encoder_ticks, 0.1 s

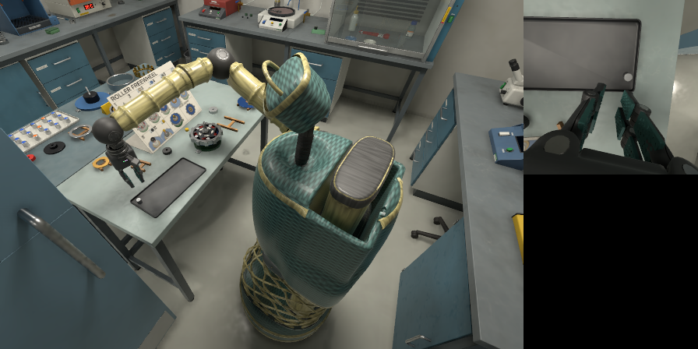R joints 119 0 78 90 -61 -79 97, 606 287 102, 0 0 -100, 21 98 0, 28. Torso joints 464. Base. Camera -163 536 837, 38 -56 -74, -82 -57 2
3399,2044,2936,3075,1355,1147,3146,28,464,0,0,2048

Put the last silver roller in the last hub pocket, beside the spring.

3385,2015,2924,3058,1347,1167,3168,28,464,0,0,2048
